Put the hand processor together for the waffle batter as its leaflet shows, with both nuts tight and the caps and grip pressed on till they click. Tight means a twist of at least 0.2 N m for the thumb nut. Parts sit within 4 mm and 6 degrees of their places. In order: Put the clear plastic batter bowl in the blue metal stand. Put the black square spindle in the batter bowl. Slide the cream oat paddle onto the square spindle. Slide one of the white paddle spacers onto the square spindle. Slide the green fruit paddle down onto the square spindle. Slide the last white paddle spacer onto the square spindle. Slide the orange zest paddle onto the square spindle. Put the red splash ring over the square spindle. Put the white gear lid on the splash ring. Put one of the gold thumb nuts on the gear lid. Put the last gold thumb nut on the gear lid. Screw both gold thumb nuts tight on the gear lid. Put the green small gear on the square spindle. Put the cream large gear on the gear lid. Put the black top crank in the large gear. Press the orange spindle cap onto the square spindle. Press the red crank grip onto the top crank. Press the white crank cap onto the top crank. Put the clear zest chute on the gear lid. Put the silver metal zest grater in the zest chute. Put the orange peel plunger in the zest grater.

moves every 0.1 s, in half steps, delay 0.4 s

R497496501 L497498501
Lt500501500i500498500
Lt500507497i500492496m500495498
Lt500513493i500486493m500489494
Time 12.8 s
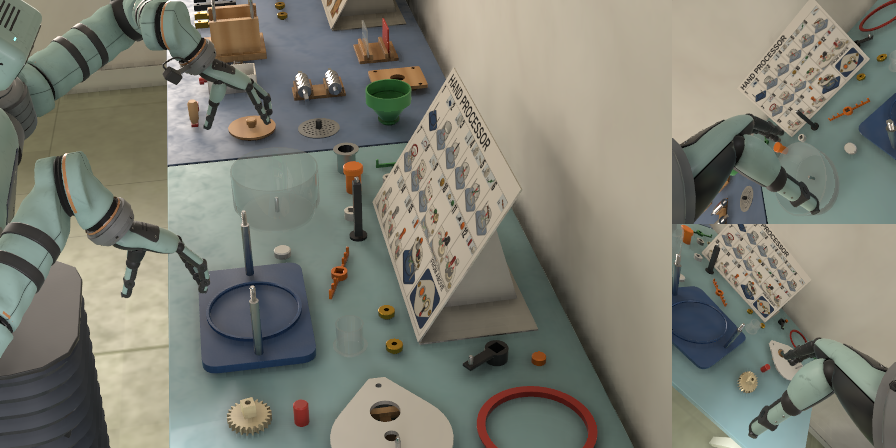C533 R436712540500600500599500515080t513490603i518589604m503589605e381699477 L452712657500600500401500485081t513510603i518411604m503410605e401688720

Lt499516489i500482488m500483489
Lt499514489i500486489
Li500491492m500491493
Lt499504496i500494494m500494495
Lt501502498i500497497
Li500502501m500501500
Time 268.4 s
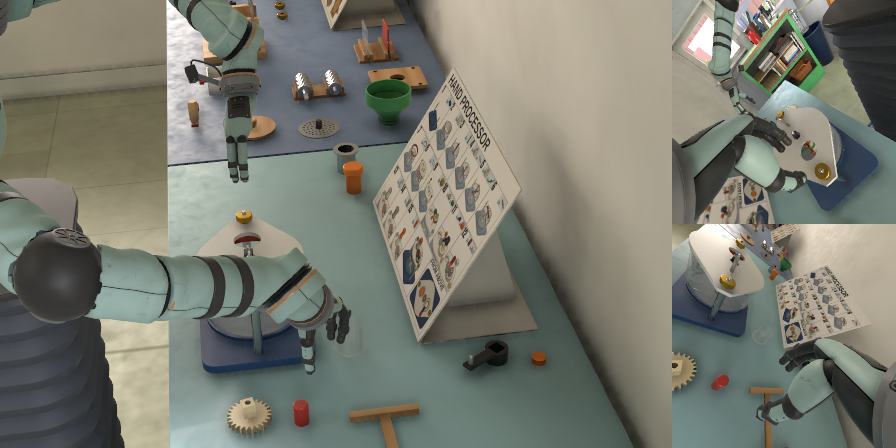C533 R491735527500600500554500584058t512504605i520575605m505574605e424659473 L456715624500600500491500600038t513486604i520436605m505435605e409651699

hold
hold
hold
hold
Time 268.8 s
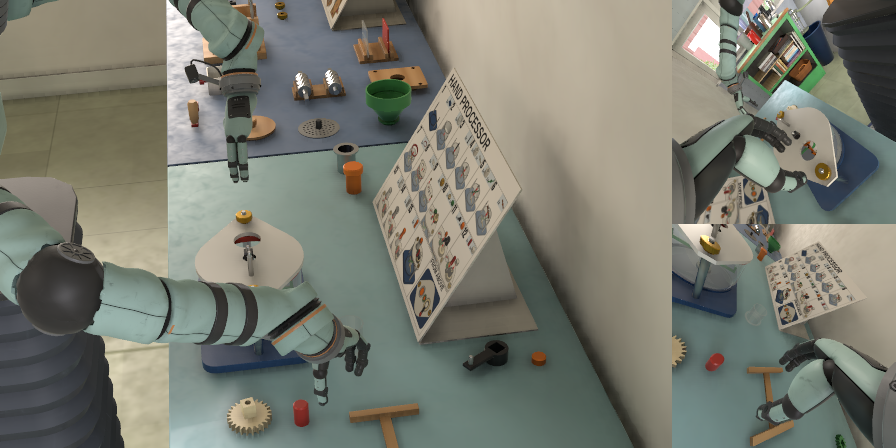C533 R493741523500600500559500581058t512504605i520575605m505574605e424663473 L455716624500600500491500600038t513486604i520436605m505435605e409651699

hold
R496496502 L496496502
hold
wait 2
R499498502 B499494506
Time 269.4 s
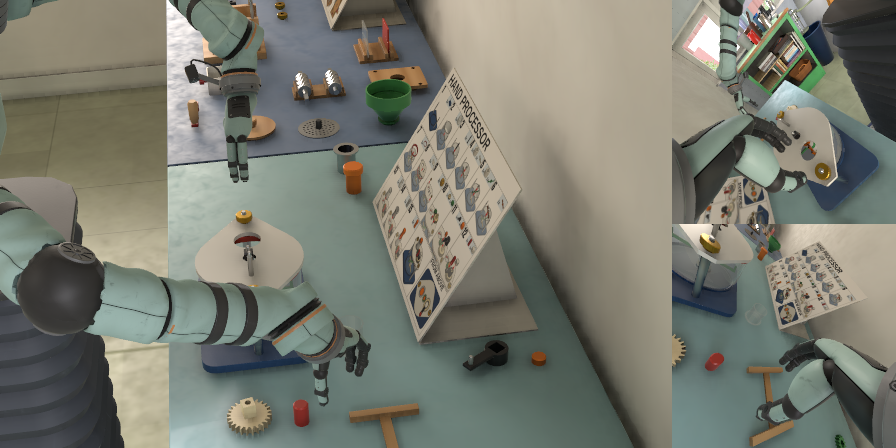C533 R493741523500600500559500581058t512504605i520575605m505574605e424662473 L455716624500600500491500600038t513486604i520436605m505435605e409651699

B498483516
B498471528
B497460539
B497450548
B497443554
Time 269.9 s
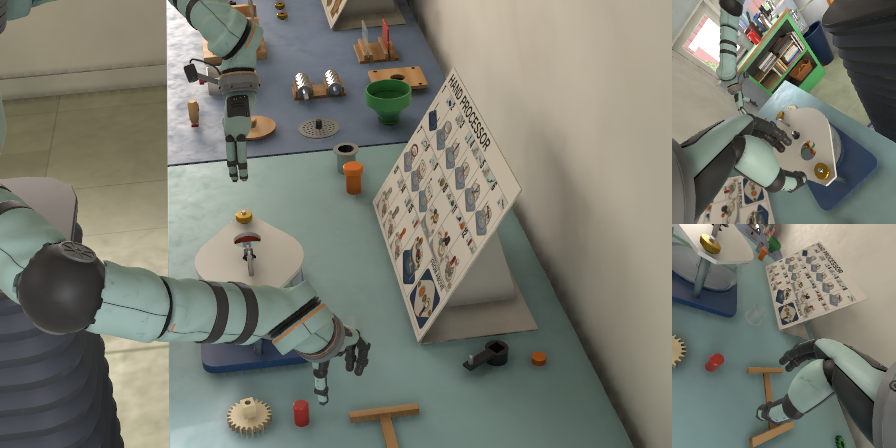C533 R494741525500600499557501582058t512504605i520575605m505574605e427663472 L455716624500600500490500599038t513486604i520436605m505435605e406651697

B497439558
B497438560
B497440559
B497444555
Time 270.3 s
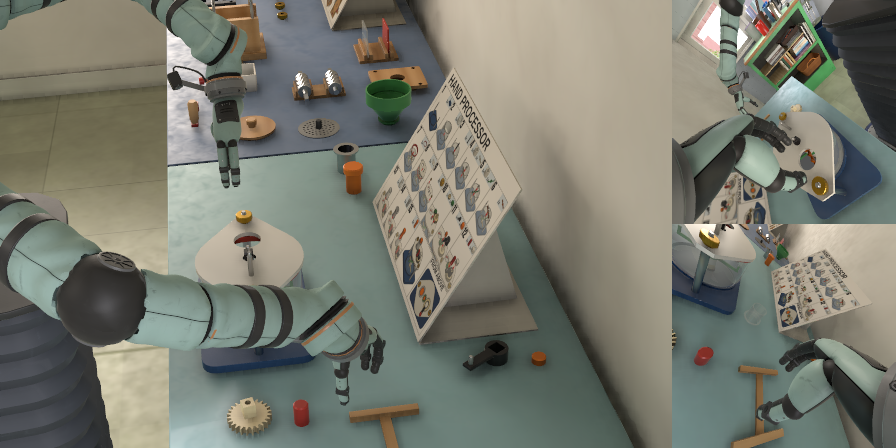C533 R502741523500600500547500588058t512504605i520575605m505574605e444663462 L450715617500600500477500597038t513486604i520436605m505435605e392651682

B497450548
B498459539
B498471528
B498483517
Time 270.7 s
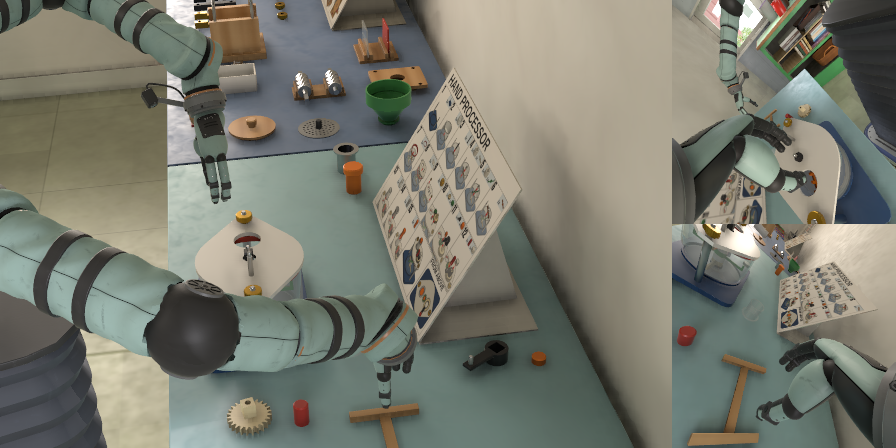C533 R514742523500600500530500595058t512504605i520575605m505574605e467663454 L446715606500600501460500592038t513486604i520436605m505435605e377651660

hold
hold
hold
hold
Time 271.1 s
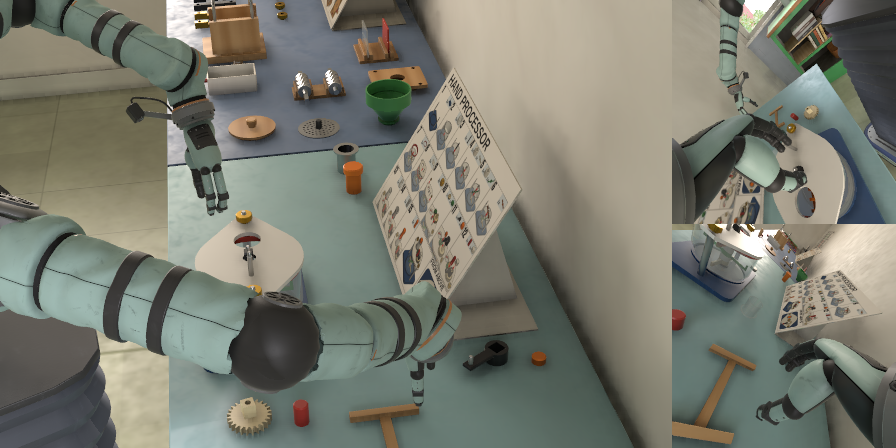C533 R521742524500600500519500598058t512504605i520575605m505574605e480662451 L445715599500600501450499587038t513486604i520436605m505435605e370651649

hold
R501498496
hold
R497494501e502502501 L496496502e500504500
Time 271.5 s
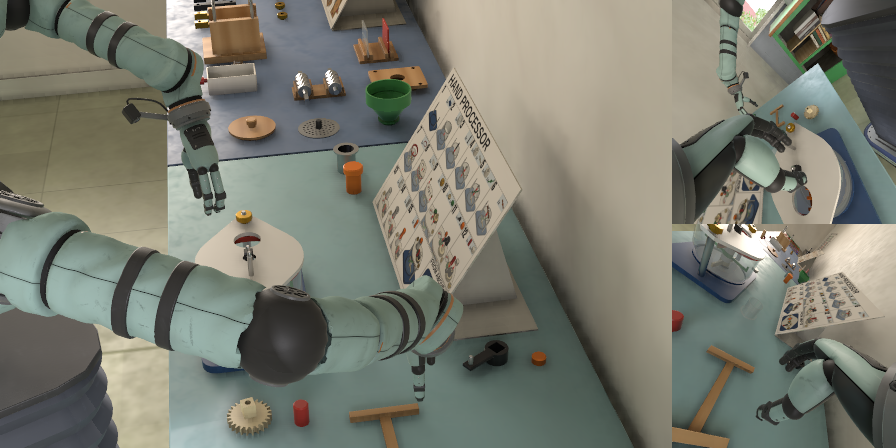C533 R521741526501600499519500598058t512504605i520575605m505574605e480663451 L444716601500600500450500586038t513486604i520436605m505435605e370651648

Re502506497 L495496504e499506502
Re502508497 Le501510503
Re503508495 Le501512503
Re503508495 Le501512503
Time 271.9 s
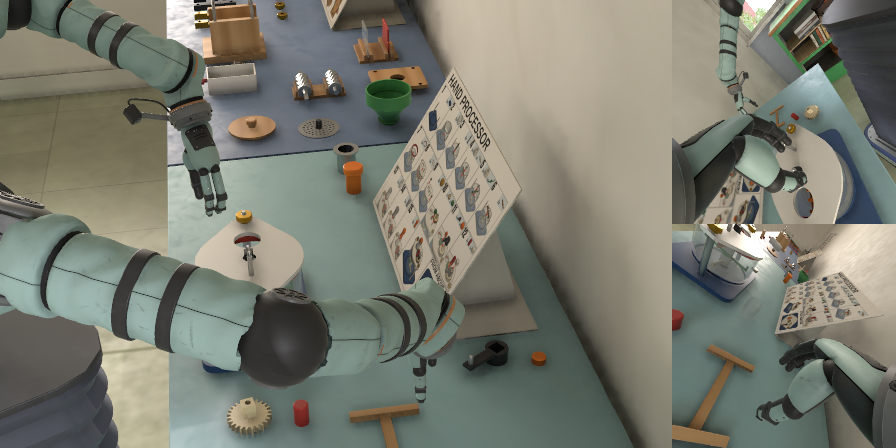C533 R521741525500600500519500598058t512504605i520575605m505574605e480662450 L445715599500600501450500586038t513486604i520436605m505435605e370651648

Re503512492 Le499516504
R497492501e503512492 L498492499e499516504
Re503514492 Le499518504
Re503514492 Le501516506
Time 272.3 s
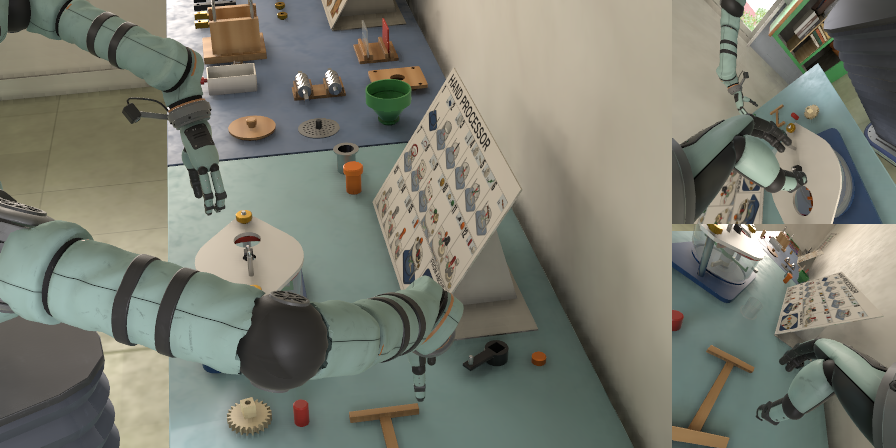C533 R521741525500600500519500598058t512504605i520575605m505574605e481664449 L444716600500600500450500586038t513486604i520436605m505435605e370654649

Re503518492 Le501518506
Re503518492 Le501522506
Re503518492 Le501522506
Re503520492 Le501522506
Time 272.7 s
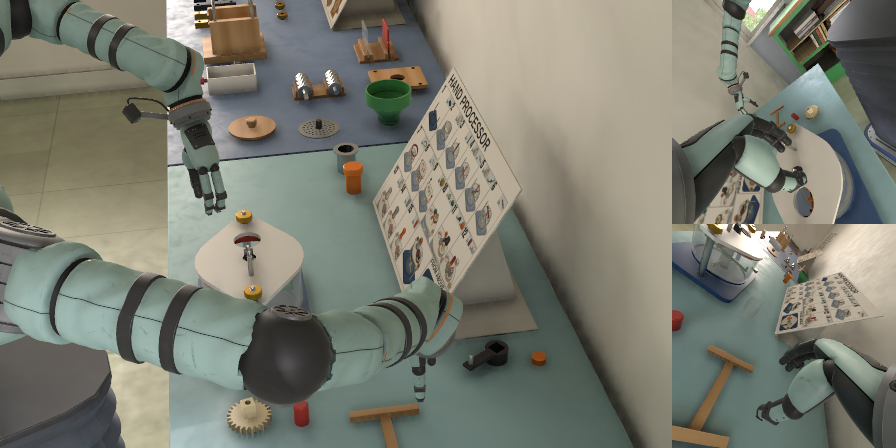C533 R521741525500600500519500598058t512504605i520575605m505574605e481667447 L444715600500600501450500586038t513486604i520436605m505435605e369657650

Re502522494 L497498501e503522507
Re502522494 Le504524505
Re502520497 Le504524505
R497498501e502518497 Le504520505
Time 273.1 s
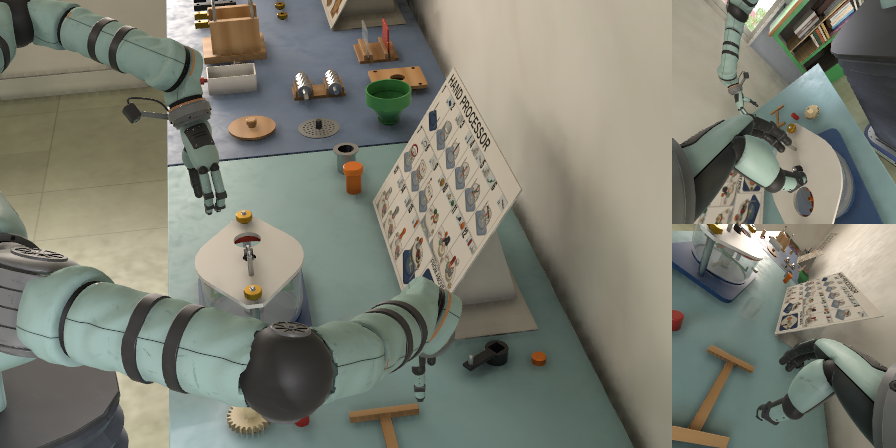C533 R521741525501600500519500598058t512504605i520575605m505574605e481671445 L444715600500600501450500586038t513486604i520436605m505435605e369662652

Re503516499 L498498499e505516503
Re503516499 L498500499e505516503
Le503510502
R498502499
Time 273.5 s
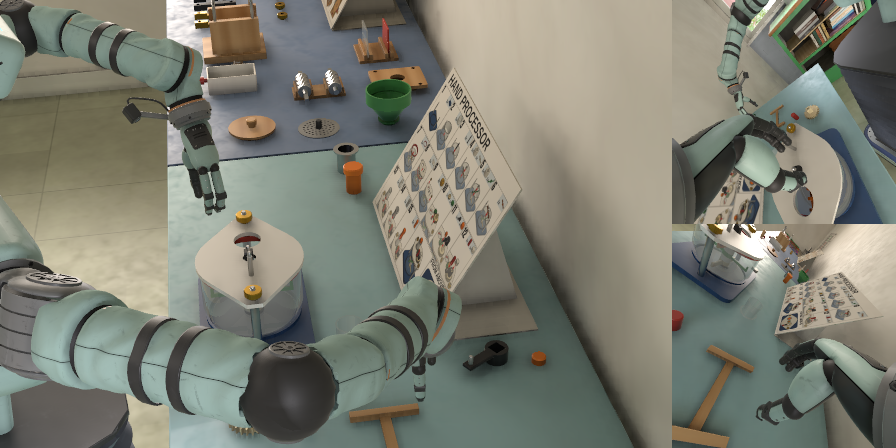C533 R521741525501600500519500598058t512504605i520575605m505574605e481675443 L444715600500600501450500586038t513486604i520436605m505435605e369666653

R498498499
hold
hold
hold
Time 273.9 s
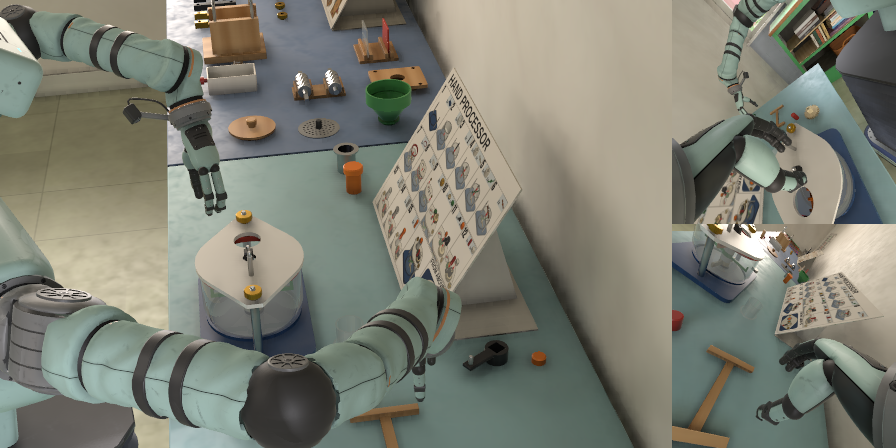C533 R521741525500600500519500598058t512504605i520575605m505574605e481677442 L444715600500600500450500586038t513486604i520436605m505435605e369668653

R515504488500504500500
R536510476500508500500
R556516463500518500500
R573518453500530500500
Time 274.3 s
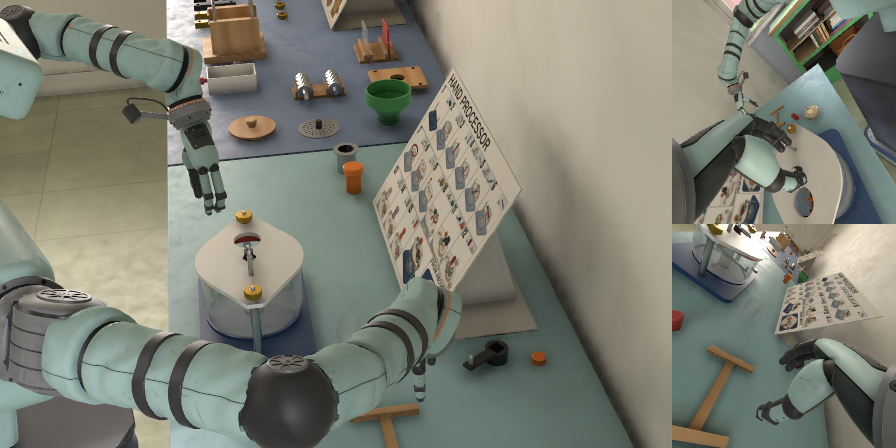C533 R521741525500600500519500598058t512504605i520575605m505574605e481677442 L444715600500600500450500586038t513486604i520436605m505435605e369668653

R587522443500542500500
R596524437499552497500
R600526435499556497500
R599526436498554499500
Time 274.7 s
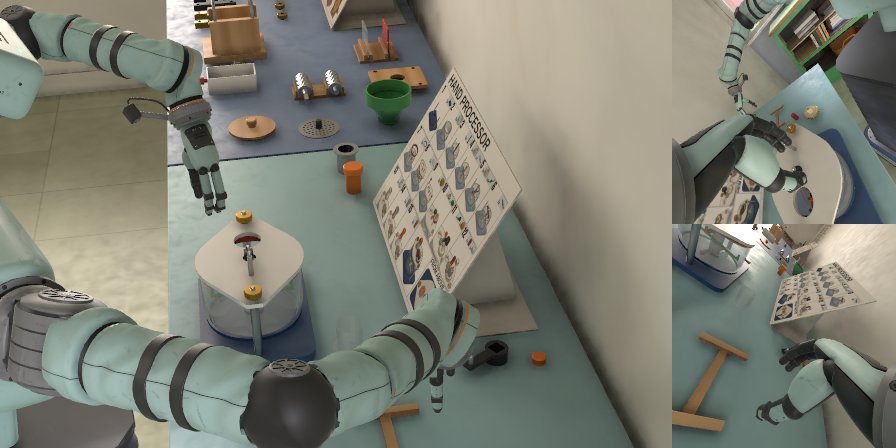C533 R531744519500600500529500596058t512504605i520575605m505574605e482679442 L444715600500600500450500586038t513486604i520436605m505435605e369668653

R587522443498544499500e521522536
R577518451499534497500e520526538
R559512463499520497500e517530536
R538508475499508497500
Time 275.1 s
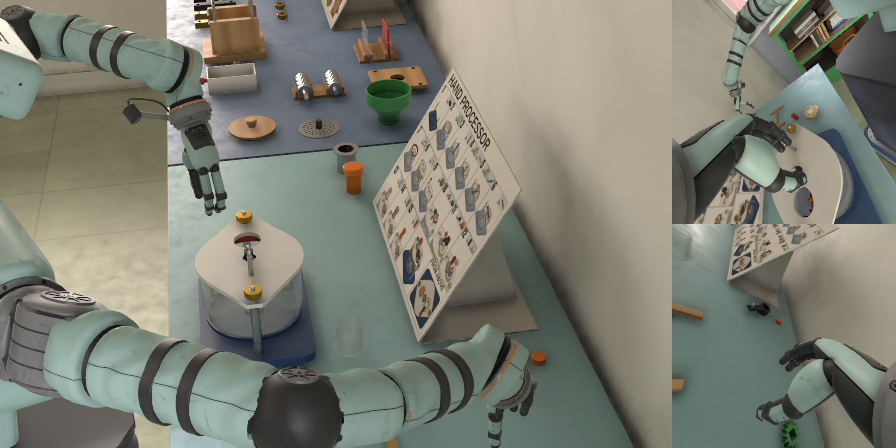C533 R552750505499600500563501578058t513504605i520575605m505574605e484684446 L444715600500600500450500586038t513486604i520436605m505435605e369668653

R518502488
R502498497499502497500
R498496499
hold
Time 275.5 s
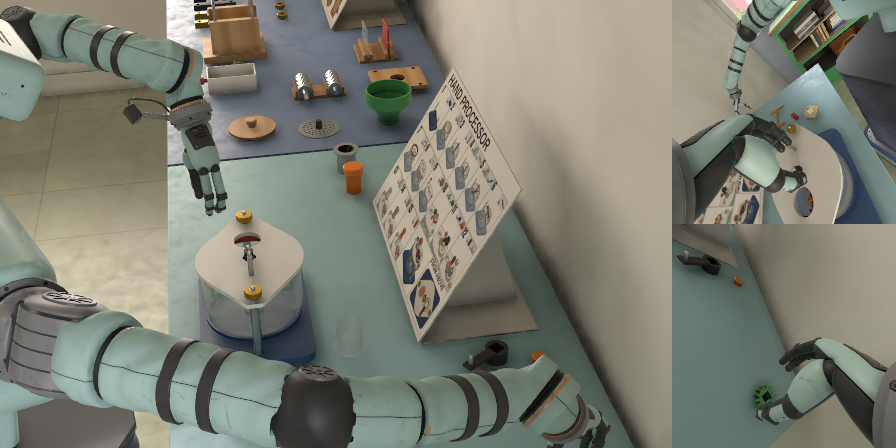C533 R568754495498600500578501563058t513504605i520575605m505574605e487689452 L444715600500600500450500586038t513486604i520436605m505435605e369668653

R497500501
R498520499498500499500
R501538496
R499544497
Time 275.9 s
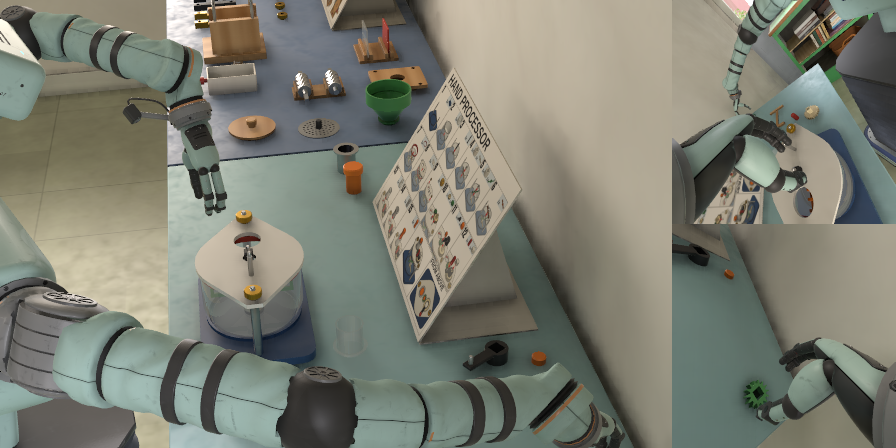C533 R570755494500600500578500562058t513504605i520575605m505574605e488689453 L444715600500600500450500586038t513486604i520436605m505435605e369668653

R498542499
R497532501
R497520501
R496510499
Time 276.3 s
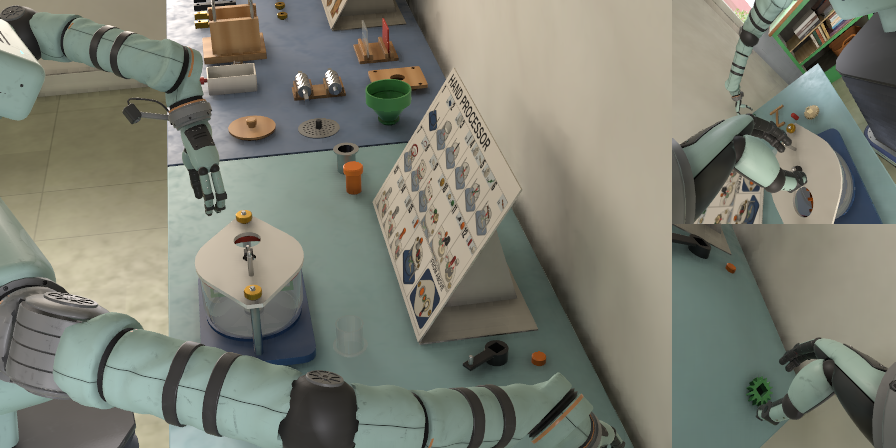C533 R570761494500600500578500562058t513504605i520575605m505574605e488694455 L444715600500600500450500586038t513486604i520436605m505435605e369668653

hold
hold
hold
hold
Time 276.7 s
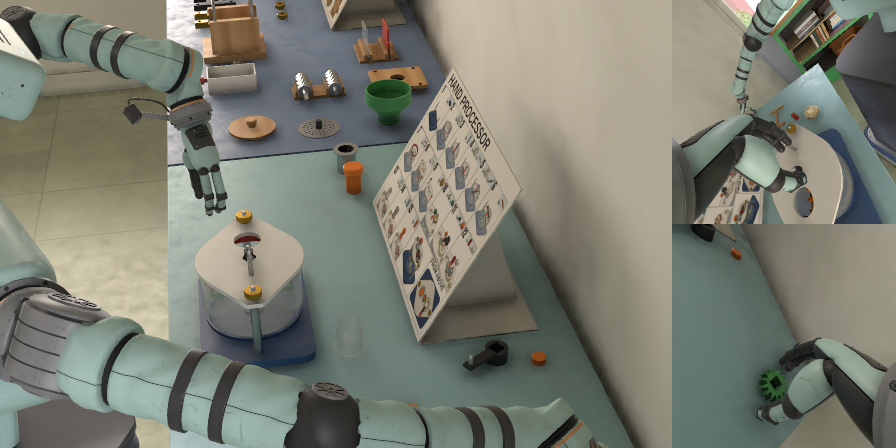C533 R570768493500600500578500562058t513504605i520575605m505574605e488699457 L444715600500600500450500586038t513486604i520436605m505435605e369668653

hold
R498494503
hold
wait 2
Rt500505500i500494500m500495500
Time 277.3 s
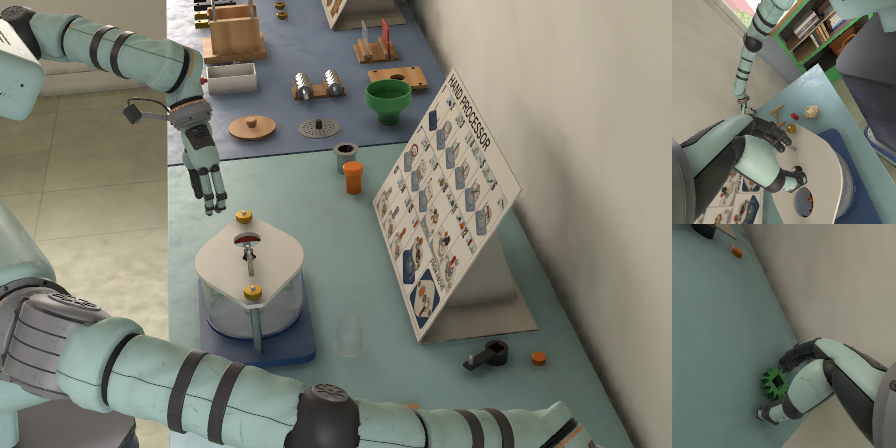C533 R570768494500600500578500562058t513504605i520575605m505574605e488699457 L444715600500600500450500586038t513486604i520436605m505435605e369668653

hold
Ri500494500m500495500
Rt500504500i500494500m500495500
Rt500504500i500495500m500495500
Rt500504500i500495500m500495500
Rt500504500i500495500m500495500
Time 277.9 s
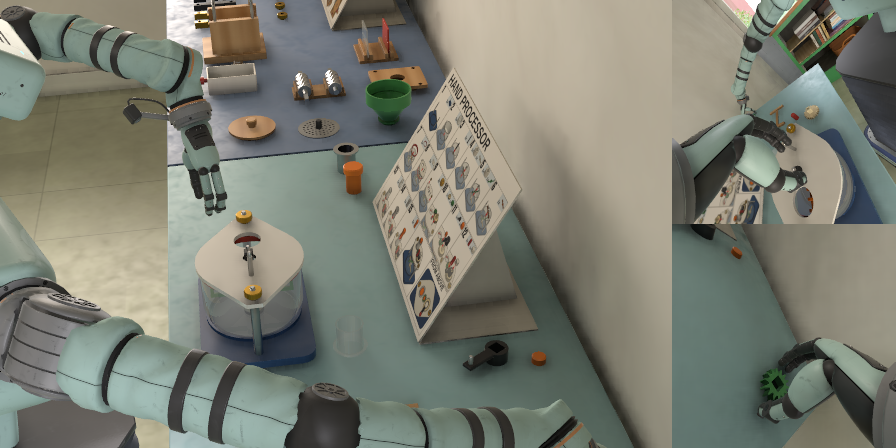C533 R571768494500600500578500562049t513508605i520570605m505570605e488699457 L444715600500600500450500586038t513486604i520436605m505435605e369668653

Rt500504500i500495500m500495500
Rt500504500i500496500m500495500
Rt500499500i500495500m500495500
Rt500503500i500499500m500499500
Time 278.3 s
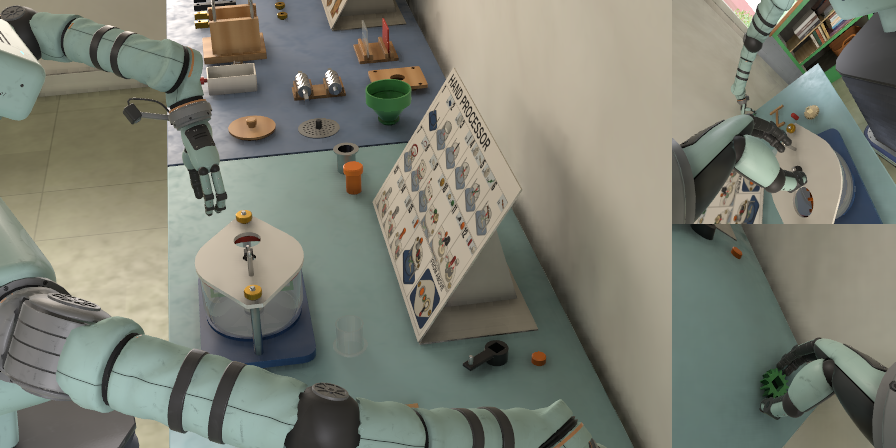C533 R571768494500600500578500562039t513512605i520563605m505564605e488699457 L444715600500600500450500586038t513486604i520436605m505435605e369668653

Rt501509499i499498500m500498499
Rt501515497i499497499m500497498
Ri499496499m500495498
Rt500513498i499493499m500492498
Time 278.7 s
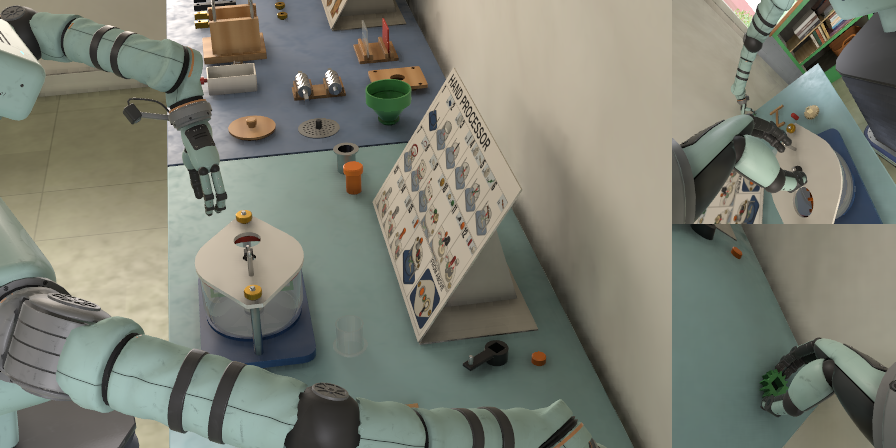C533 R571768494500600500578500562034t513512605i520559605m505560606e488699457 L444715600500600500450500586038t513486604i520436605m505435605e369668653

R497484501 L499498512498498499500
R496460499 L508500532498496499500
R495436504 L515502556497488498500
R495416514501496498500 L523504583492478494500
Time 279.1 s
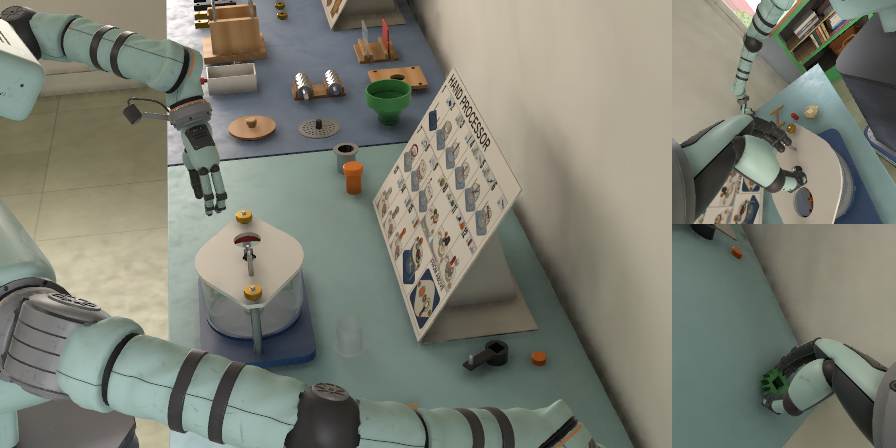C533 R571768494500600500578500562031t513516604i520559605m505561605e488699457 L444715600500600500450500586038t513486604i520436605m505435605e369668653

R491402535501488498500e503450499 L530506602490466491500
R484396564503480499500e504450512 L532508613487456487500
R473404586504476501500 L535508620487452487500
R462418602504472501500 L535508623488450485500
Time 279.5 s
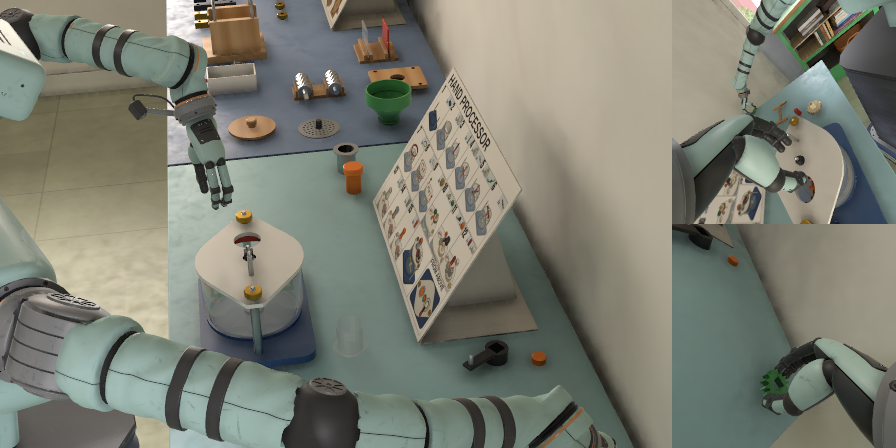C533 R571759495500600500578500563031t513515605i520558606m505560605e488691454 L447716609501600498444503583038t513486604i520436605m505435605e366671654

R455432610506470499500 L534508614491454484500
R446444613506472499500 L530506602495464487500
R437454612504472501500e510482536 L524504582498476489500e514514500
R428462611506470502500e509486537 L519502558500486493500
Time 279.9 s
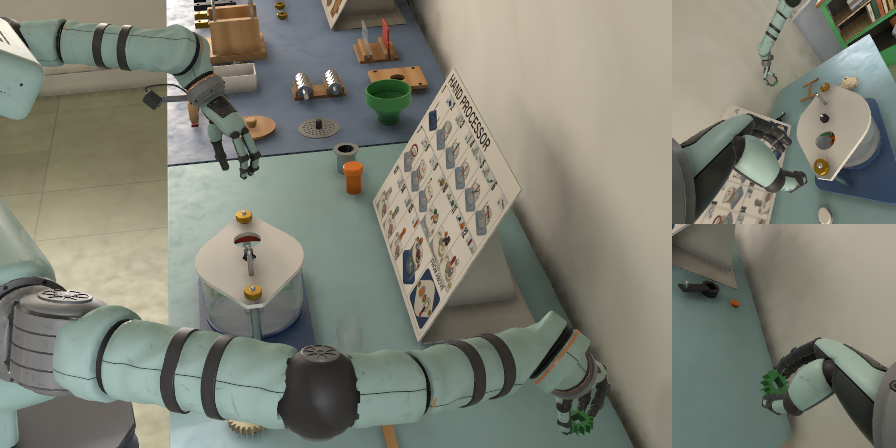C533 R566738510501600502567498574031t513515605i520558606m505560605e489682456 L456718634512599490421516559038t513486604i520436605m505435605e360676656

R423468607506470502500e507494536 L511498534
R417472605506470502500e508494542 L504496512
R410476601506470502500
R405480595506472502500
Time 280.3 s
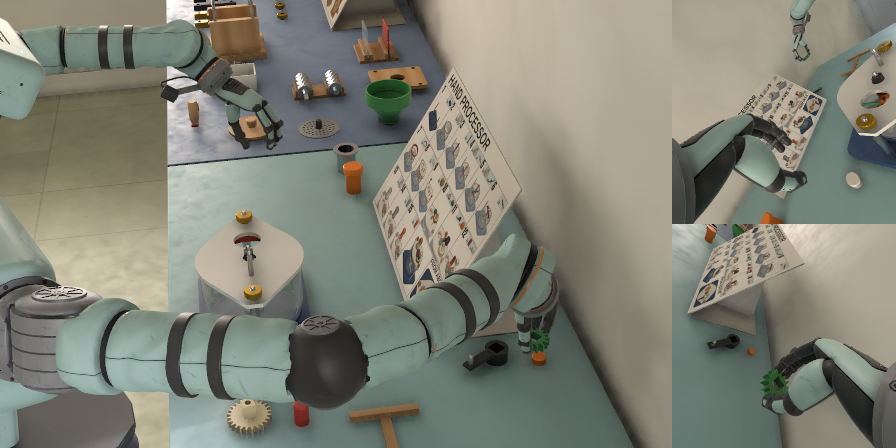C533 R554727535501600505549495587031t513515605i520558606m505560605e490677463 L462720655523597489411525539038t513486604i520436605m505435605e362679656

R400486591506472502500
R396490586506470502500
R392492581505470503500e504500548
R388494576505472503500e502500550
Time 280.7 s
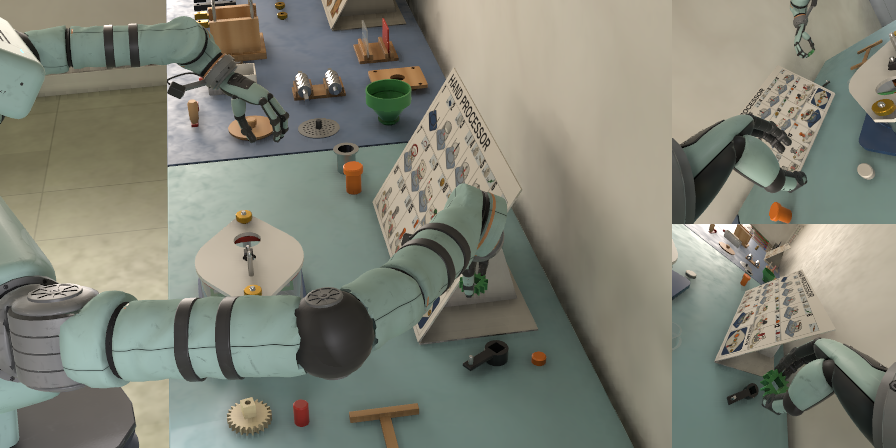C533 R535722559498600509528492596031t513515605i520558606m505560605e492676471 L463720658524597490411526538038t513486604i520436605m505435605e362679656

R384498569505472503500e501504552
R381500562505470503500e500506550
R377504554505470503500
R374508548505470503500
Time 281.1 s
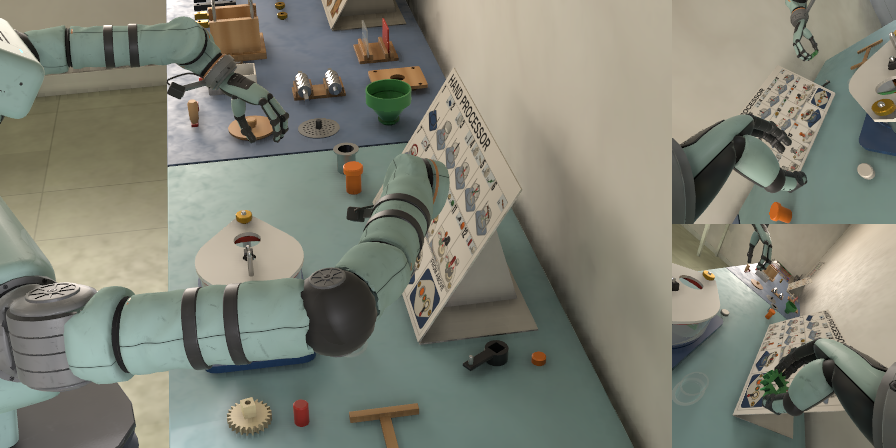C533 R511720578495599512507488599031t513515605i520558606m505560605e492676481 L464720658524597490411526538038t513486604i520436605m505435605e362679656

R378510538505470503500
R386516526504470505500
R408522515504476505500
R438524506503484502500
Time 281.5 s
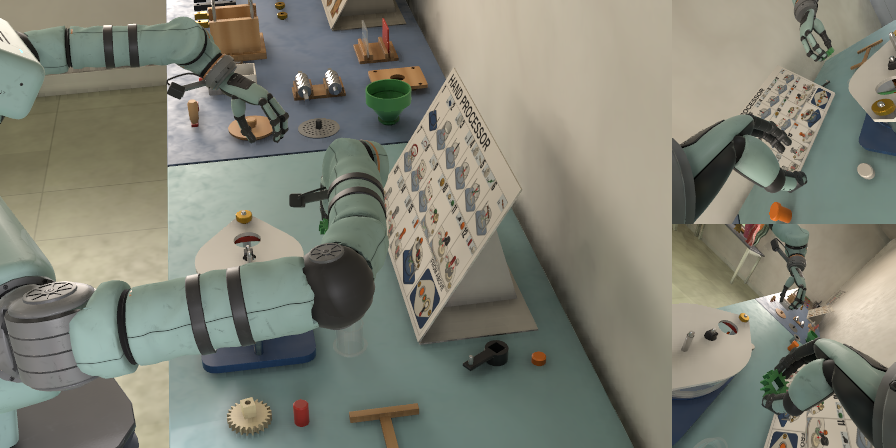C533 R484721592490599513485485598031t513515605i520558606m505560605e492677492 L463720658524597490411526538038t513486604i520436605m505435605e362679656

R465520498502492501500
R488508497
hold
hold
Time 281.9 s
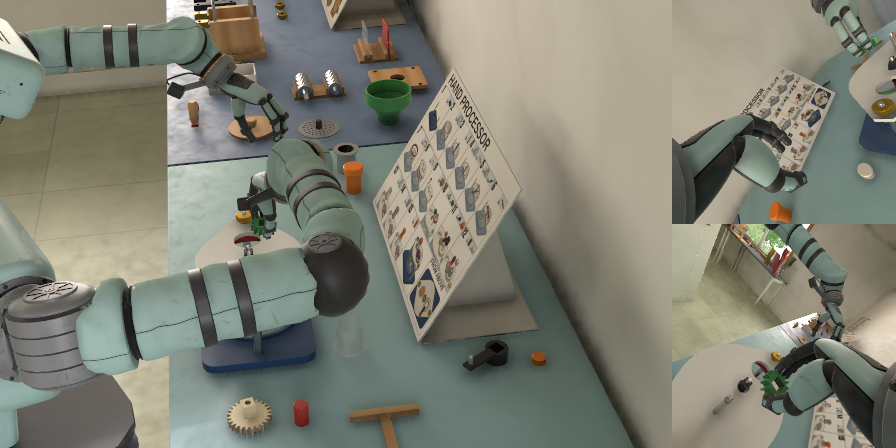C533 R462726597485598513466482592031t513515605i520558606m505560605e491681499 L463720658524597490411526538038t513486604i520436605m505435605e362679656

hold
hold
R499498494
R500498493 L501496496
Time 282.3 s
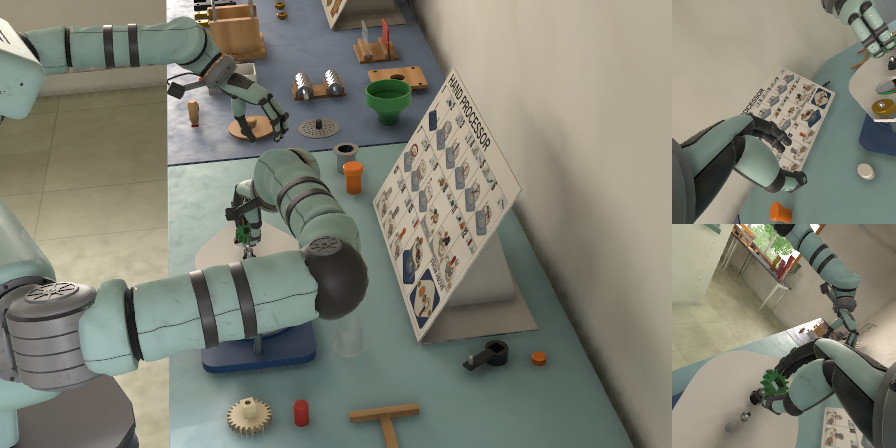C533 R459728598484598513464482592031t513515605i520558606m505560605e491682500 L463720658524597490411526538038t513486604i520436605m505435605e362679656

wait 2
R499498497
hold
R498502496497498501500e498500506
R497514498494498501500e497502512
R498520499493498500500
R501518498t499513498
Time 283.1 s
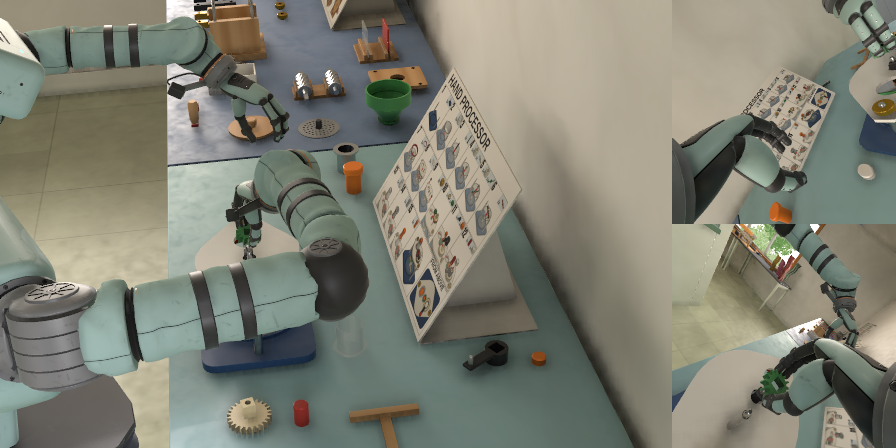C533 R459728597484598513464482592031t513515605i520558606m505560605e491682499 L464720658524597490411526538038t513486604i520436605m505435605e362679656

R502514494
R502510494
R499506497
R496500499
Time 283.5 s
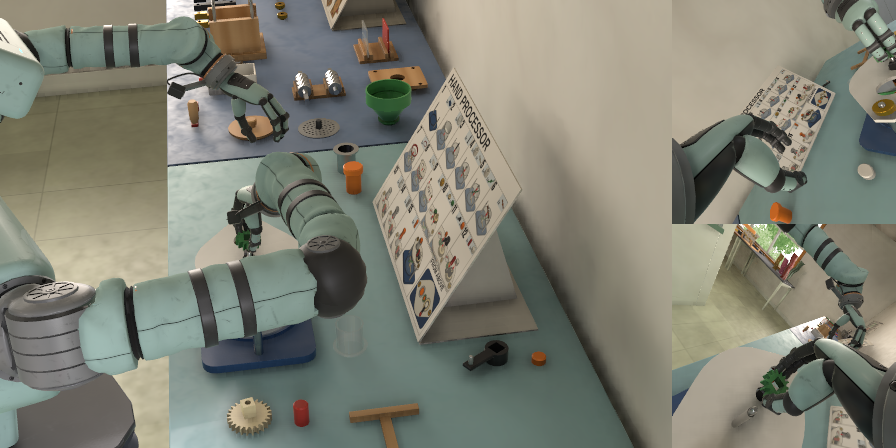C533 R459732597484598509463486592031t513516605i520558606m505560605e490683502 L464720658524597490411526538038t513486604i520436605m505435605e362679656

R492498502
R492498502
R494498501499500497500
R494498501494500491500
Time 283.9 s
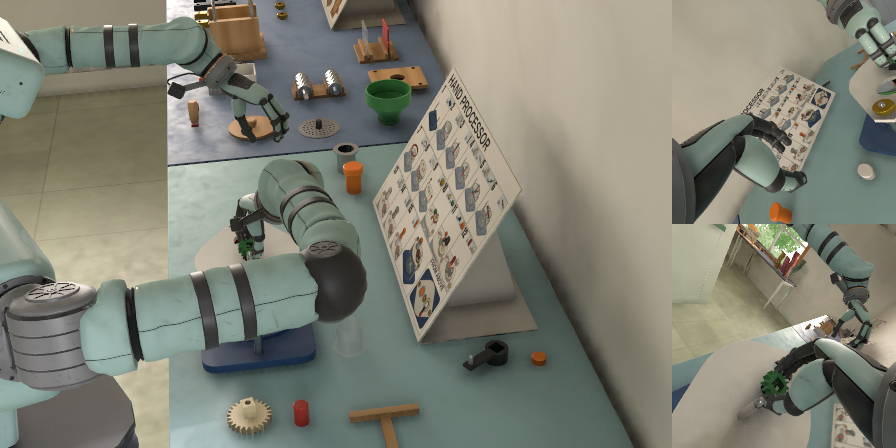C533 R459734597484598509463486592030t512516605i520557606m505560605e490684502 L464720658524597490411526538038t513486604i520436605m505435605e362679656

R494498501488500485500
R494498501486500481500t502513498i500496499
R496498499488500482500
R498502499492500487500
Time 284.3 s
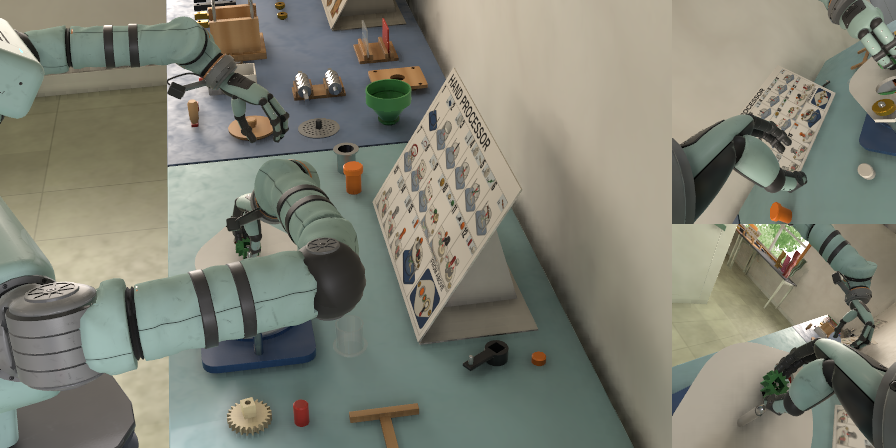C533 R458735598486599508463488592030t511515605i520557606m505560605e490682504 L464720658524597490411526538038t513486604i520436605m505435605e362679656

R499502497494500491500t501511498i500497499
Rt501509498i500498499m500494498
R501498496
hold
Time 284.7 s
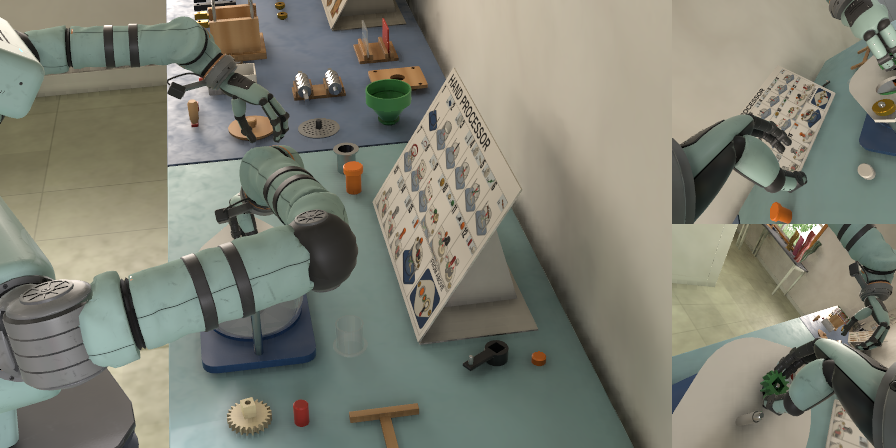C533 R458735598498600498462501592030t512515605i520557605m505560605e488676509 L463720658524597490411526538038t513486604i520436605m505435605e362679656

hold
R498504496502498501500
R498510496502496504500
R499508497
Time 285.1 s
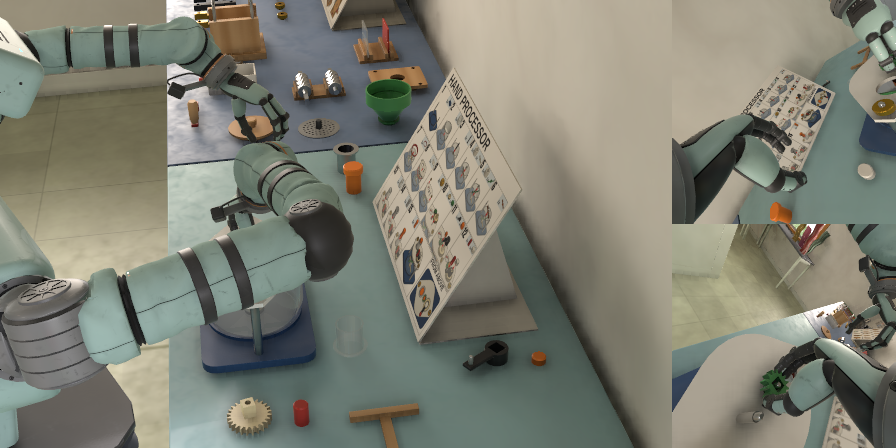C533 R458736598501600496462504592031t513515604i521558605m505560605e487676510 L464720658524597490411526538038t513486604i520436605m505435605e362679656

hold
hold
Rt500508499m500496499
Rt500503500i500499500m500498500
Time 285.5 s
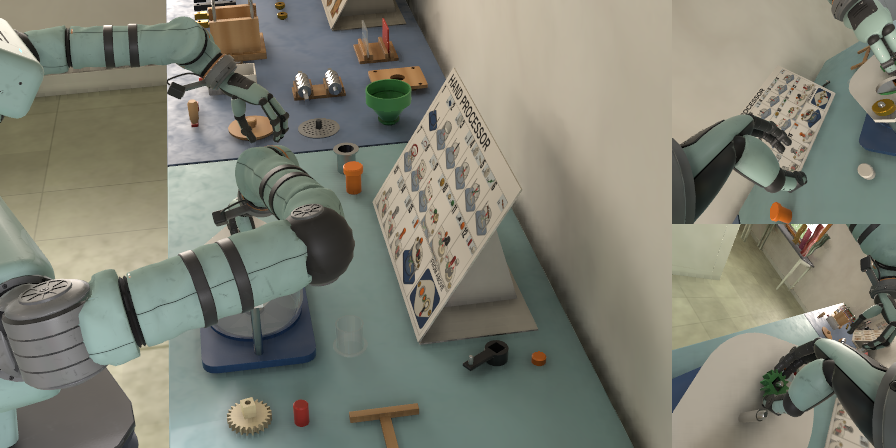C533 R458738598500600497460502592031t513515604i521558605m505560605e488678509 L464720658524597490411526538038t513486604i520436605m505435605e362679656

Rt500499500i500501500m500501500
Rt500499500i500502500m500501500
Rt500498500i500502500m500502500
Rt500498500i500503500m500502500
Rt500495500i500507500m500507500
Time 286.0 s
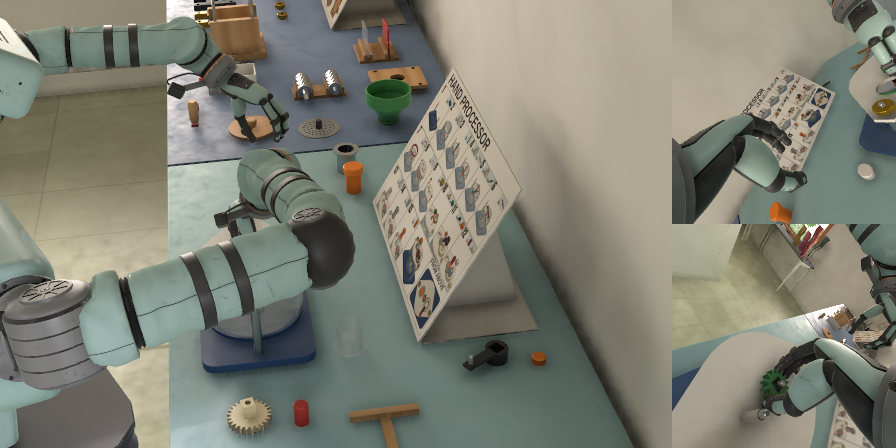C533 R458738598499600497460502592032t513514605i521558605m506560605e488678509 L464720658524597490411526538038t513486604i520436605m505435605e363679656

Rt500492500i500511500m500512500
Rt500495500m500512500
Rt500498500i499506500
Rm500501500
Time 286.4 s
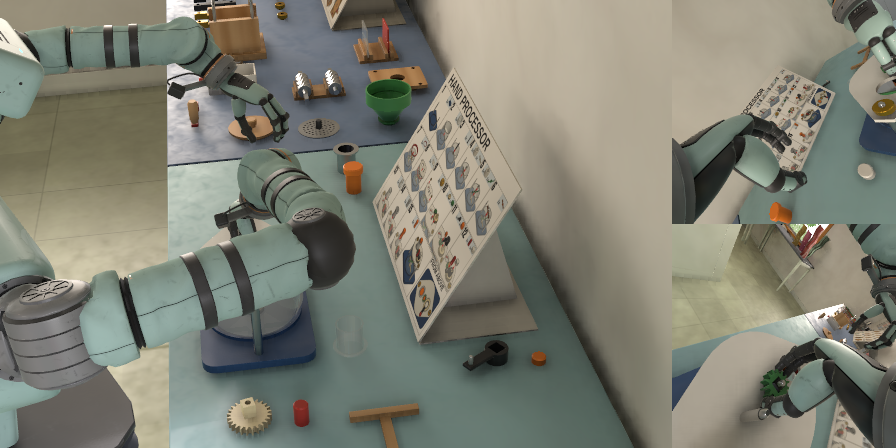C533 R458738598499600497460502592039t513511605i521562605m506564605e488678509 L464720658524597490411526538038t513486604i520436605m505435605e363679656

Rm500497500
R498494496
R498484496
R499470497
